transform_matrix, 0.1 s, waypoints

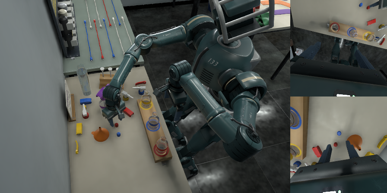R 550 28 116, -3 8 -100, 87 50 1, 46. L 328 166 354, 0 0 -100, 0 -100 0, 110. Base. Camera 613 652 1087, -20 -60 -78, -96 27 4
right matrix: -0.494 0.869 -0.031 0.550 0.865 0.495 0.078 0.028 0.083 0.012 -0.996 0.116; gripper: 0.046
left matrix: 1.000 -0.001 0.005 0.328 -0.001 -1.000 0.000 0.166 0.005 0.000 -1.000 0.354; gripper: 0.110
base: 0.000 0.000 0.000

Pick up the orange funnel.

right matrix: -0.487 0.872 -0.046 0.552 0.868 0.490 0.079 0.028 0.092 -0.001 -0.996 0.114
left matrix: 1.000 -0.001 0.000 0.332 -0.001 -1.000 0.000 0.166 0.000 0.000 -1.000 0.352
base: 0.059 -0.001 -0.002
